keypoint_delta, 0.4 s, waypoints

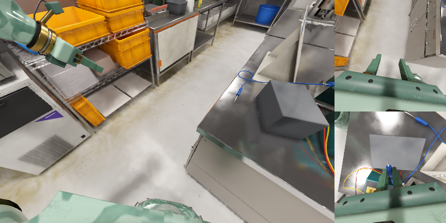R 491 223 277, -3 100 0, 0 0 100, 13. L -255 231 382, 38 80 46, 77 0 -64, 50. Base. Camera 427, 0 79 61, 100 0 0

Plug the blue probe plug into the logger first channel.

R559542453495500514506500488 L500500500500500500500500500 B500500500
